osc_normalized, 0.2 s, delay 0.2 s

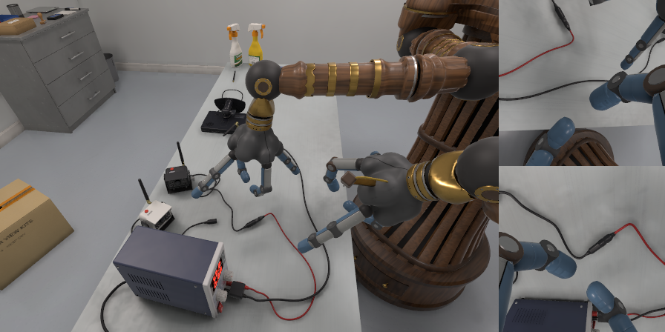R 804 -199 117, 19 1 -98, 13 99 4, 23, tips 0 -21 163, 146 0 158, 0 21 163, -146 0 158. L 713 6 199, 6 -67 -74, 24 -71 67, 30, tips 0 24 163, 146 0 158, 0 -25 163, -144 0 160. Camera 1087 236 654, -41 -62 -67, -82 57 -4

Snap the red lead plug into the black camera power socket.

[0.001, -0.001, 0.004, 0.000, 0.000, 0.000, 0.76, 0.000, 0.000, 0.000, 0.000, 0.000, 0.000, 0.000, 0.000, 0.000, 0.000, 0.000, 0.000, -0.002, 0.000, 0.002, 0.000, 0.000, 0.000, 0.70, 0.000, 0.000, 0.000, 0.000, 0.000, 0.000, 0.000, 0.000, 0.000, 0.000, 0.000, 0.000]
